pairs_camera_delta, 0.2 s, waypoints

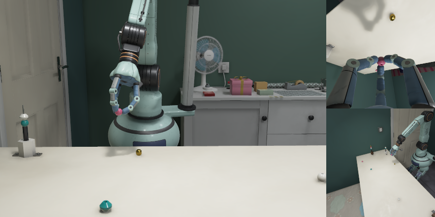R -136 1 1021, -16 95 -27, 59 -13 -80, 17, tips 0 -15 146, 15 9 146, -14 8 146. Base. Camera 349, -1 -98 -19

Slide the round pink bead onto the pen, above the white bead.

position x=-60 y=-11 z=+1 rotation rx=+1.1 ry=+9.6 rz=+2.9 grip=-15 thumb thumb_x=+0 thumb_y=+5 thumb_z=-2 index index_x=-7 index_y=-3 index_z=-4 middle middle_x=+7 middle_y=-4 middle_z=-3 | base forward=+0 left=+0 turn_left=+0.0
